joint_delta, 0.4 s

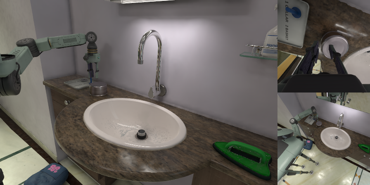R joints -58 105 80 92 74 99 125, 742 88 952, 0 -1 -100, 31 -95 1, 32. Torso joints 617. Base. Camera 66 -848 1269, 73 58 -36, 64 -77 4

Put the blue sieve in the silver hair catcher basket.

R511483530333547508664500 B500500500
